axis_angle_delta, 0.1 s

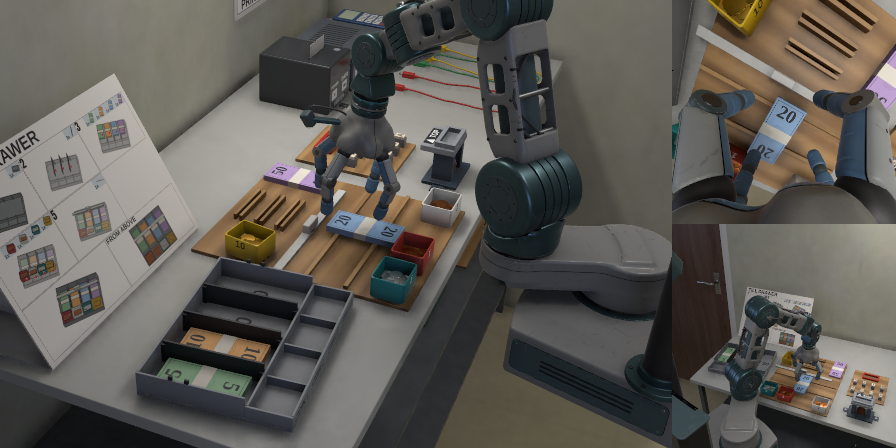R 538 37 81, 9 11 -99, -2 -99 -11, 107, tips 0 -63 158, 63 0 157, 0 63 157, -63 0 158. Camera -261 1213 909, 49 -69 -53, -80 -60 4

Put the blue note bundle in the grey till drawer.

position: -1.5 -0.4 0.3; rotation: -0.07 0.28 0.96 9.4; gripper: 10.7; thumb: 0.0 0.0 0.0; index: 0.0 0.0 0.0; middle: 0.0 0.0 0.0; ring: 0.0 0.0 0.0
